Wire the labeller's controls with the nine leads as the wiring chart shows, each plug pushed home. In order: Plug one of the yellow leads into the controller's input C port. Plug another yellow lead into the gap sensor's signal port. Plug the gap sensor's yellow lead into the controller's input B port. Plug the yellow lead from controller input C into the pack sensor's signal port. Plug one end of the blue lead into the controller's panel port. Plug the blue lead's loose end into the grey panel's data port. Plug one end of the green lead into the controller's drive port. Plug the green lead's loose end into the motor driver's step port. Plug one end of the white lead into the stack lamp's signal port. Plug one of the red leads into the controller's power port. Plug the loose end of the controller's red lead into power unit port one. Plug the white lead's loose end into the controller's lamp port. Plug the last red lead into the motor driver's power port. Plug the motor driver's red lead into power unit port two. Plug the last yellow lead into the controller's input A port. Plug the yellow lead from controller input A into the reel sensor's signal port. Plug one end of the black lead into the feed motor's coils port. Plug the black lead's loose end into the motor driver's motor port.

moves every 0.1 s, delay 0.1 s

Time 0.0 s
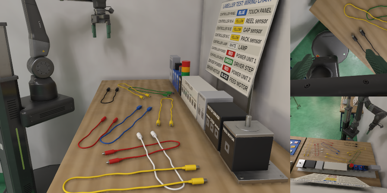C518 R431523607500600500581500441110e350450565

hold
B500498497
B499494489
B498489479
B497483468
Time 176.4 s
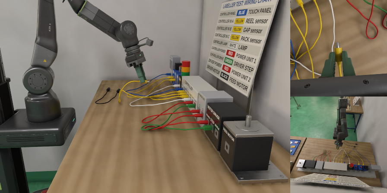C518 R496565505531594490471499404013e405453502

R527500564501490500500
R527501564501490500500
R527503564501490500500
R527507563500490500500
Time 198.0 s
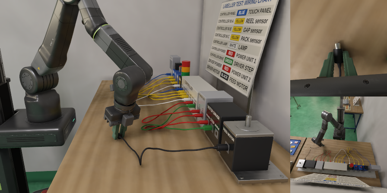C518 R472598433480594527581500559017e440473461

R499495501
R500490501500501500500
R502482500500505500500
R506475499500510500500
R511468497500518499500
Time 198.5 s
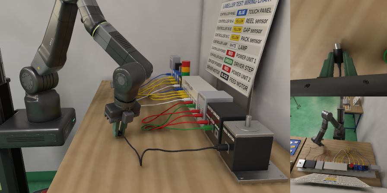C518 R473595433480594528581500558017e438472462

R517464496500525500500
R522463494500532500500
R527465492500537500500
R531471489500539499500
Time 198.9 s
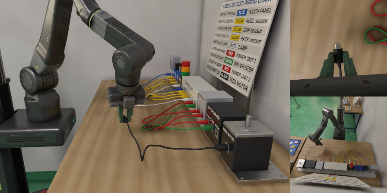C518 R480580431491594532597500525017e432468464

R535478487500539499500
R539487485500539500500
R542493484500539500500
R544497482500539499500
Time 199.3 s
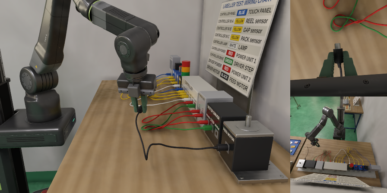C518 R495570426510594532595500468017e431467463

R544499482500539499500
R544502481500539499500
R543504481499539499500
R542508481499538500500
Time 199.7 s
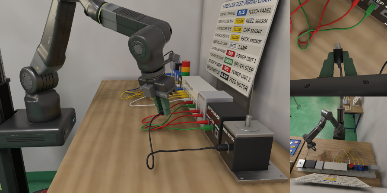C518 R512570419525594523568500426017e437472461

R540513483499535500500
R536519487499528499500
R531522491499520499500
R524522496500512499500
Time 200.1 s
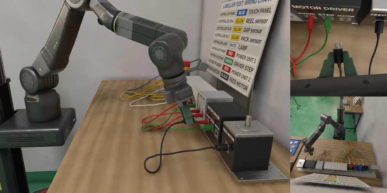C518 R532575411533594506517500401017e447479460

R518519499500506500500
R511512501
R506506501
hold
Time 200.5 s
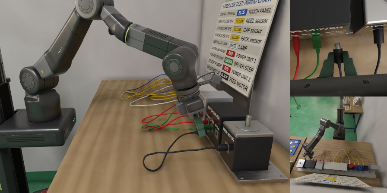C518 R540583409533594502505500400017e454486459

hold
hold
R502499501
R506499501
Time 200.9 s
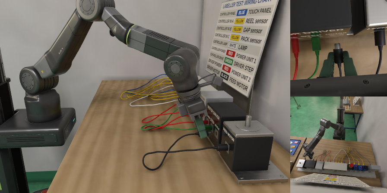C518 R541584409534594502506500400017e455487459

R508500501
R508500501
R508499501
R508499501
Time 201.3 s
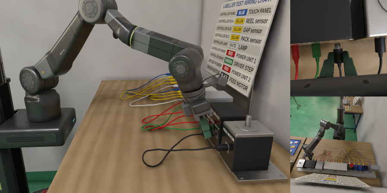C518 R544584409534594502506500400017e457489459

R509498502
R510498501499500499500
R510499501
R511499501
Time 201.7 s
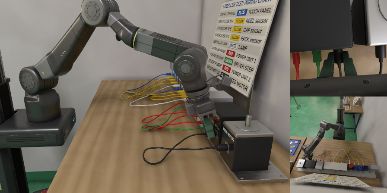C518 R547584410532595502506500400017e459492459

hold
hold
R502499500
R498499500
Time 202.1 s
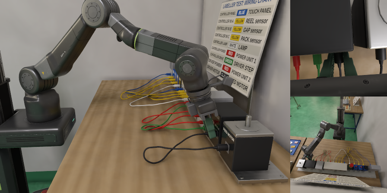C518 R548584410532595502506500400017e460493459

R497499500
R498498501500500499500
R498498501
hold
R498498501500500500512
hold
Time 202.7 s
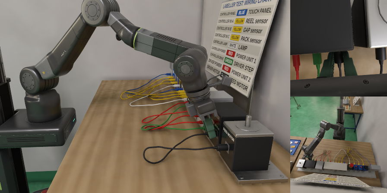C518 R548585410534594502506499400017e459491459

hold
hold
hold
hold
hold
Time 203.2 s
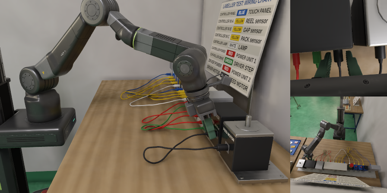C518 R547584410534594502506500400029e458491459

R499495501
R498489501
R494480501
R490472501
R483464501
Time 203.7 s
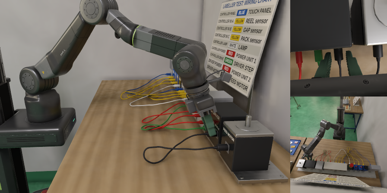C518 R547580410534594502506500400029e457489459

R477460502500500500521
R470462505500500501500
R465467509
R461473513500500502500
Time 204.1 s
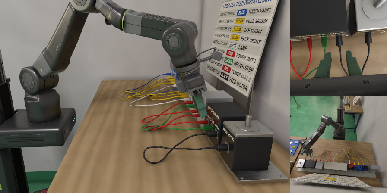C518 R538565410534594501506499400029e447478462

R459478515500500503500
R458481517500500503500
R458482518500500503500
R457482519500500503500
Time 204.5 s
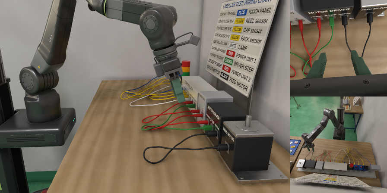C518 R521555416531595501506499400050e433467468

R459483518500500503500
R463485516500500503500
R469488514
R478491510
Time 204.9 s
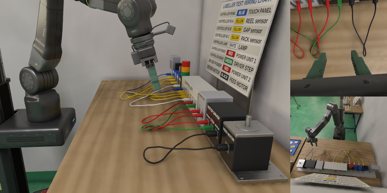C518 R504548423528596501505499400050e419458475

R486494506500500501500
R494497503
R498499502
hold
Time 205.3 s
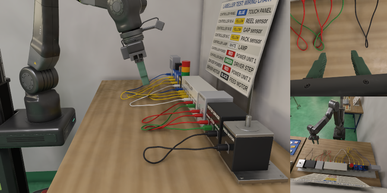C518 R497546425527596501505499400050e413456478

hold
hold
hold
hold
